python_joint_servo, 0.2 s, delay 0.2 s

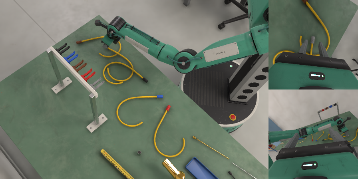R joints 15 14 -9 140 -112 70 -2, 452 -49 1194, 38 92 -10, 87 -40 -28, 110. L joints 54 9 -48 50 41 -70 1, 796 107 836, 28 -15 -95, -44 -90 1, 40. Torso joints 720. Camera 613 1004 2167, 0 -43 -90, -99 -12 5
right.servo_j([0.260, 0.249, -0.160, 2.437, -1.952, 1.217, -0.031])
right.gripper.move(0.110)
left.servo_j([0.942, 0.153, -0.839, 0.866, 0.723, -1.228, 0.026])
left.gripper.move(0.040)
torso.move(0.720)

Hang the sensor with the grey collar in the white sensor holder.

left.servo_j([0.964, 0.081, -0.844, 0.695, 0.705, -1.147, 0.001])
left.gripper.move(0.029)
